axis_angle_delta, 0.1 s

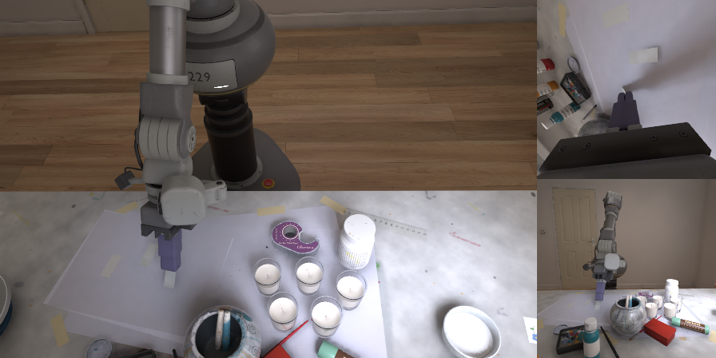R 675 6 38, 46 -10 -88, -86 17 -47, 0. Camera 993 216 637, -64 -6 -77, -4 100 -5

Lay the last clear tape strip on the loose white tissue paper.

position: -1.0 0.2 -1.2; rotation: 0.23 0.97 0.00 4.6; gripper: 0.5
